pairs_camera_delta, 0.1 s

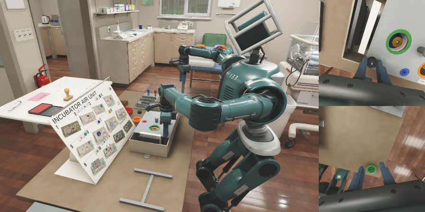R 158 -173 1402, -2 89 45, -26 -43 86, 39. L 30 122 956, -1 89 45, 11 -45 89, 23. Base. Camera 630, 2 -89 -45

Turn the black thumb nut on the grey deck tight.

R: position x=+0 y=+0 z=+0 | L: position x=+0 y=+0 z=+0 rotation rx=+0.0 ry=+0.5 rz=+0.3 grip=+15 | base forward=+0 left=+0 turn_left=+0.0
